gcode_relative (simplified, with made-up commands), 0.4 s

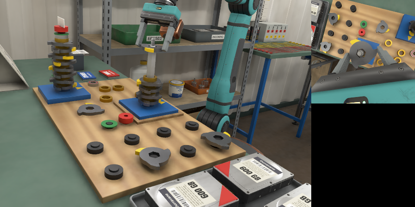R 522 280 1088, 34 30 -89, 66 -75 0, 81. Camera 833 1107 1255, -35 -86 -38, -93 35 8

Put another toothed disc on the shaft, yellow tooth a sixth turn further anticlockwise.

G91 G1 X-0.5 Y-0.1 Z-54.1 A0.0 B0.0 C0.0 S66.8
